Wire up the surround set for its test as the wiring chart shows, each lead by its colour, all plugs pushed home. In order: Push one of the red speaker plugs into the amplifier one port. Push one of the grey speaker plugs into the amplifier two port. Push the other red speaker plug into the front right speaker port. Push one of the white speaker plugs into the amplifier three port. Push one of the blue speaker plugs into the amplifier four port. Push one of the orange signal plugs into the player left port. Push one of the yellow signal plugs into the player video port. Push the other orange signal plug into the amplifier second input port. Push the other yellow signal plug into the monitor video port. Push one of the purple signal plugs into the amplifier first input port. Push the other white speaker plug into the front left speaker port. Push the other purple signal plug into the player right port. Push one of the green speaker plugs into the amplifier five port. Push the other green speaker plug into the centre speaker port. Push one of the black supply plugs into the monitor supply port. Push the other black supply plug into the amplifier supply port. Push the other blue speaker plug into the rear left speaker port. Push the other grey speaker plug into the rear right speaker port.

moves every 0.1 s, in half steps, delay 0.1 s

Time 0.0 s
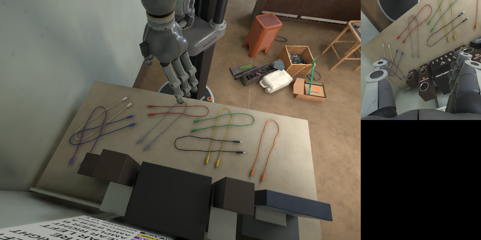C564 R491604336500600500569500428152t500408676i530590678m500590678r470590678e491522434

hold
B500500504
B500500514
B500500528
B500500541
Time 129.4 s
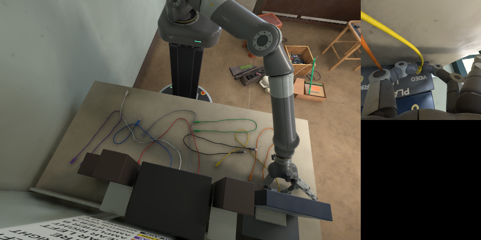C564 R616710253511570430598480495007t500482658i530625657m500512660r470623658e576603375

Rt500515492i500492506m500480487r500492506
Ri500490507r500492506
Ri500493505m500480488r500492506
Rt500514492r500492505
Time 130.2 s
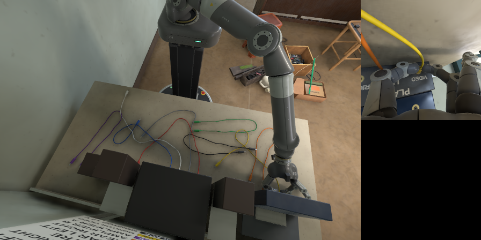C564 R615710253511570430598480495003t500484658i530607671m500511659r470605671e577603375

Ri500497502r500492504
Ri500496502
R499498496i500495503r500496502
R499498494i500497501r500497501
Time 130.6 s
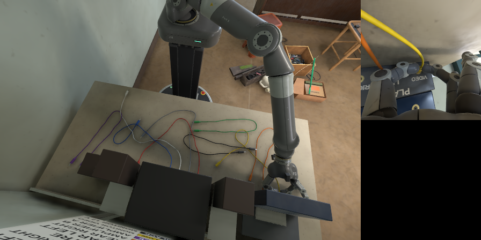C564 R615710253511570430598480495003t500484658i530604672m500511659r470597675e577603375

R498496489i500497501
R497496485
R496496481i500495502
R497494479
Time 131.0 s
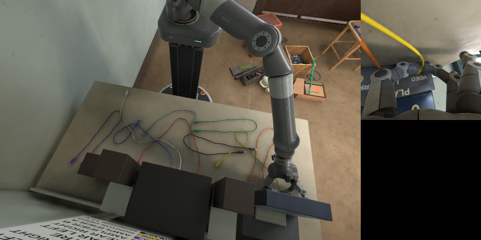C564 R615710253511571430598480495003t500484658i530600674m500511659r470594676e576603375

R495494478i500495502
R496494483
R496494481
hold
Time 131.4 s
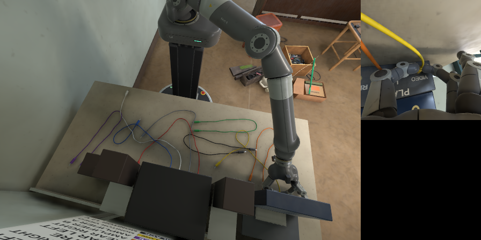C564 R615710252511571430598480495003t500484658i530595676m500511659r470594676e575604373

hold
R498494483m500479488r500501500
R497494485t500509494i500507497m500486492r500508496
R498496489t500500498i500517491m500500498r500517491
R499498496t500493501i500522487m500510501r500522487
R500496500500500500500t500492501m500511502r500521486
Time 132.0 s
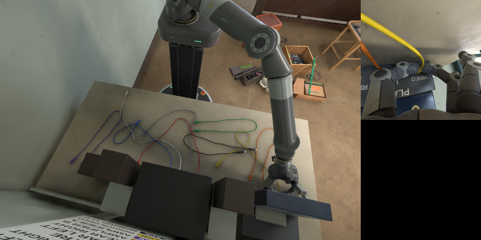C564 R615710252511570430598480495004t500483657i530602673m500511658r470601673e575604374

R501492506t500492502i500515489m500511503r500515489
R502486517t500493501m500505501r500509492
R506474526t500496500m500501500
R511464542t500500499r500501499
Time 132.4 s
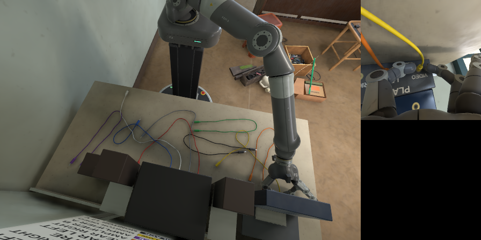C564 R615708253511570430598480495023t500476658i530622659m500522660r470624658e577601375

R509458556502502500500i500501499r500505496
R496454569503504503500t500502500r500505496
R480452577505508503500r500502498
R450458570509516504500
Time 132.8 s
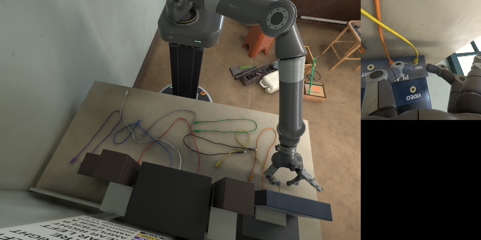C564 R617700265510571430598480494023t500475658i530624657m500522660r470625657e584588385

R425470554513522505500r500500499
R407494527515524506500
R403512502517524506500r500504496
R416524482513520505500
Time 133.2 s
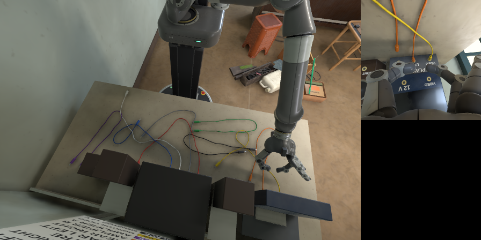C564 R602693277499576436596483479023t500476658i530625657m500522660r470621660e586573391

R439528473510514502500r500505496
R461522481r500505496
R482510488504504501500
R495504497r500501499
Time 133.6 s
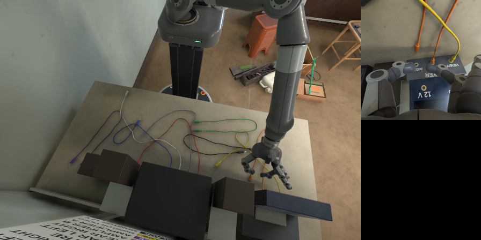C564 R588699273491581442594487468023t500476658i530624657m500522660r470624658e579573382

hold
hold
hold
R500508502498504500500
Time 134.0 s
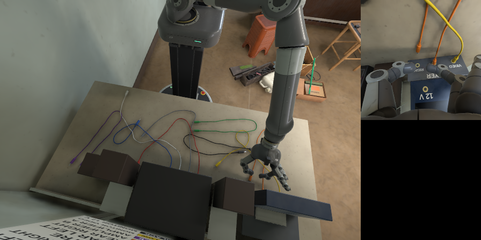C564 R587699272490582443594488467023t500476658i530624657m500522660r470624658e579574381

R500520502498508500500
R501538502500516500500
R501550502500522500500
R501550504500516502500
